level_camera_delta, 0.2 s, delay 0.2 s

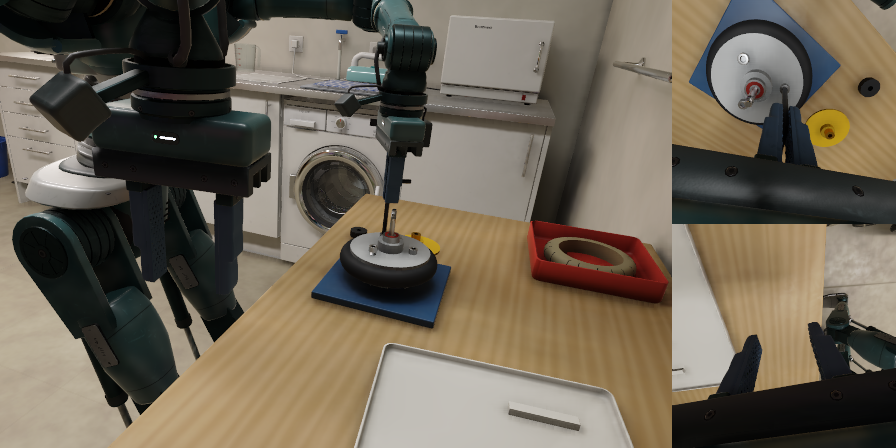R -101 178 322, -2 100 0, -98 -1 19, 49. L 100 230 688, -1 100 0, -9 0 100, 5. Base. Camera 371, 2 38 92, 100 -6 0

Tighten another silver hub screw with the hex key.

R500500500 L498500497499608500495 B500500500
